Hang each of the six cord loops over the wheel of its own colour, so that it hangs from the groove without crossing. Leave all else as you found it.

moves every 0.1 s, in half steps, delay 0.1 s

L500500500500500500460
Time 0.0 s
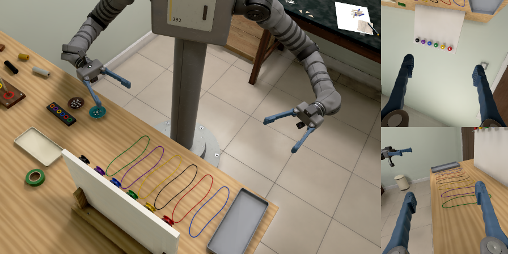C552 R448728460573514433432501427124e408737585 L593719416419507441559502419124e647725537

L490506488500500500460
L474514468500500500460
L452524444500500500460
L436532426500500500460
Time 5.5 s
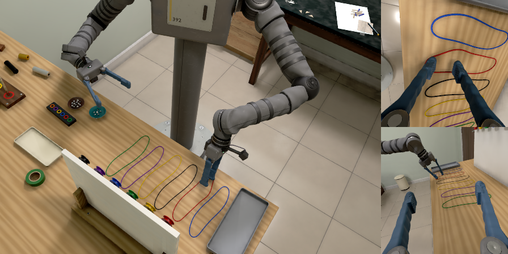C552 R448728460573514433432501427124e408737585 L538767396484592463445461427035e621703460

L532502546
L530502544
L524502534
L518500524
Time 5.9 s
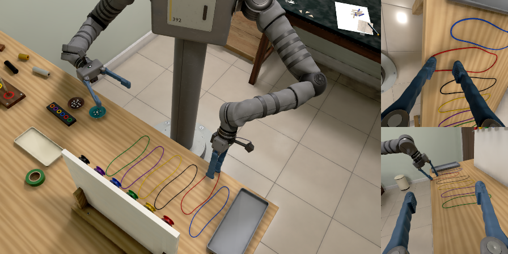C552 R448728460573514433432501427124e408737585 L544767404484591463445461427035e629702465

L510492514
L506484508
L508484512
L512496522
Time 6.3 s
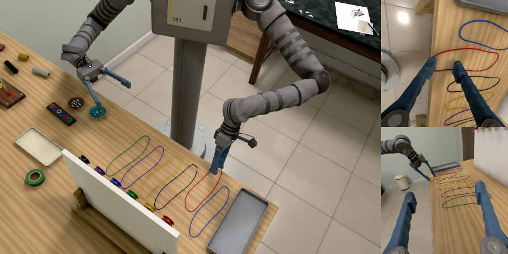C552 R448728460573514433432501427124e408737585 L546766408484592463445461426036e632701467

L514524524
L510544516
L504540506
hold
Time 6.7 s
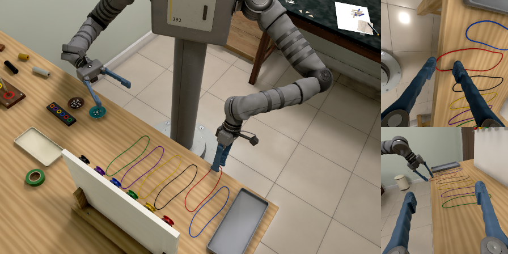C552 R448728460573514433432501427124e408737585 L548769411484592463445461426036e634701469

hold
L500500500500500500464
hold
hold
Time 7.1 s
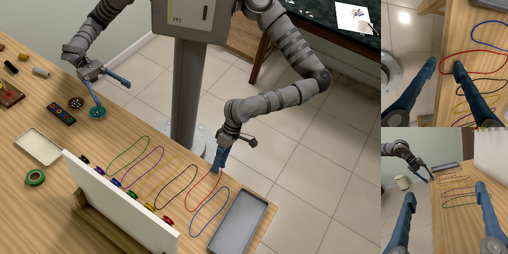C552 R448728460573514433432501427124e408737585 L548771411484592463444461426036e634702470

hold
L500502502
hold
hold
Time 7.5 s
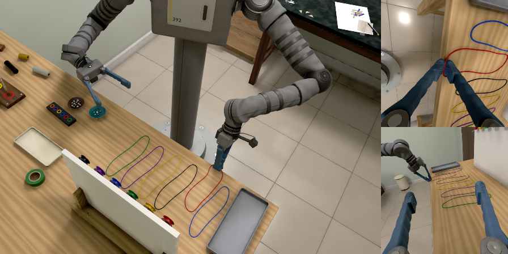C552 R448728460573514433432501427124e408737585 L548771411484592463445461426001e634702470

hold
L498490498
L494476494
L490448484
L486424480
L482402474
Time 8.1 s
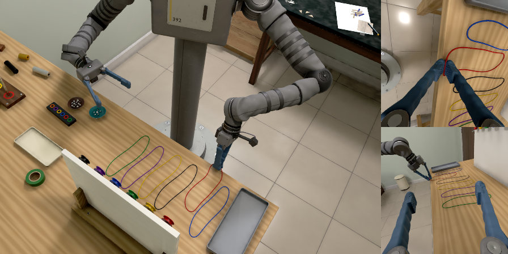C552 R448728460573514433432501427124e408737585 L548767410484592463445461426000e634701468

L478390470
L474386462496502498500
L472386458492502498500e470456460
L470392456490502496500
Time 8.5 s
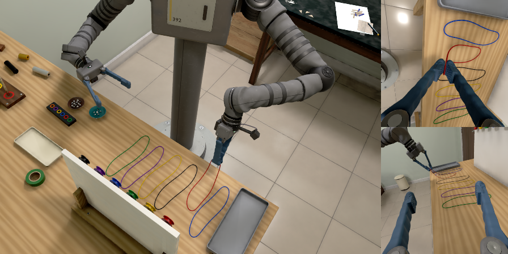C552 R448728460573514433432501427124e408737585 L544749405484591463444461427001e631693462

L470398454490502496500
L468410454490502496500
L468422454490502496500
L470436454488502496500
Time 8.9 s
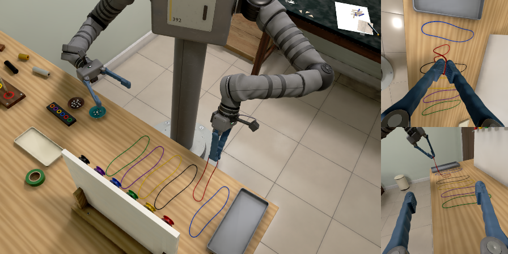C552 R448728460573514433432501427124e408737585 L538730397486589457442457430001e624685455

L470448454488502496500e466458474
L470458454488500496500e468458476
L468464454488502498500e466456478
L468466448488502498500e464460478
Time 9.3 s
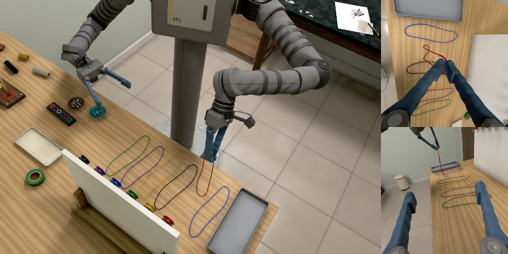C552 R448728460573514433432501427124e408737585 L533720389488587452441454434001e618677450

L468464442488502496500
L464460434488502496500
L462456426488502496500e444458478
L460448416488502498500e438454478
